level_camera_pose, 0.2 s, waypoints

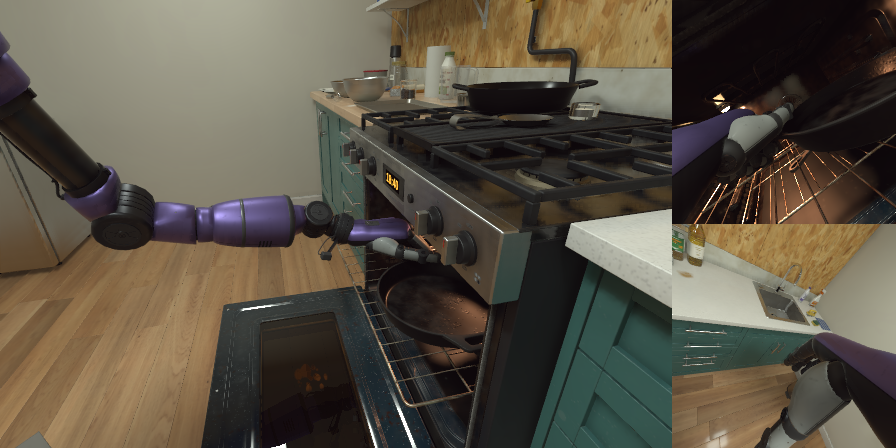R -136 -96 -69, 0 100 0, 83 0 -55, 168, tips 26 -18 216, 37 182 218, 7 183 219, -22 184 213, -49 181 180. L 205 579 851, 50 87 -4, -87 50 -6, 0, tips 113 -167 139, 39 -91 135, 9 -88 132, -21 -83 125, -51 -82 114. Camera 748, -2 43 90, 100 5 0
R466476233500600500583500445168t500500500i500500500m500500500r500500500l500500500 L551645463550587496413550494000t500500500i500500500m500500500r500500500l500500500

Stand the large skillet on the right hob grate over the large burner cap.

L551646462550586496414550494000t499499500i500499500m500499501r500500501l500500501
